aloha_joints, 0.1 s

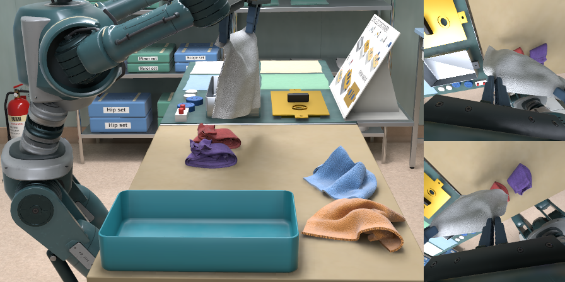R joints 115 28 -87 92 -60 94 -70, 423 -53 301, -4 19 -98, -66 -74 -12, 5. L joints 111 5 -91 45 110 -115 2, 531 69 300, -17 4 -98, -65 -75 8, 5. Torso joints 368. Base. Camera 8 -1675 576, 21 92 -32, 97 -23 -3
[1.945, 0.088, -1.581, 0.778, 1.915, -2.006, 0.033, 0.05, 2.012, 0.481, -1.510, 1.606, -1.052, 1.647, -1.217, 0.05, 0.368, 0.000, 0.000, 0.000]

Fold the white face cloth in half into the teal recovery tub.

[1.999, 0.073, -1.732, 0.767, 2.023, -2.014, -0.066, 0.06, 2.009, 0.465, -1.505, 1.625, -1.005, 1.617, -1.104, 0.06, 0.368, 0.000, 0.000, 0.000]
